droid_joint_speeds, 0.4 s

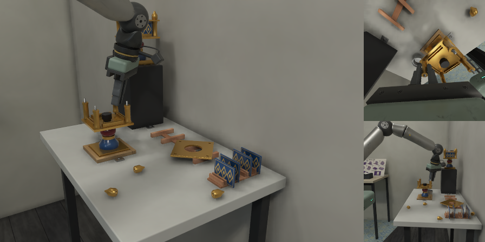R joints -27 37 -16 81 23 72 49, 569 208 130, -18 18 -97, -71 -70 0, 14. Torso joints 499. Base. Camera 230 -583 357, 55 77 -32, 82 -57 1

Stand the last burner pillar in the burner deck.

[0.00, 0.02, 0.01, 0.01, 0.00, -0.03, -0.01, 1.00, 0.000, 0.000, 0.000, 0.000]
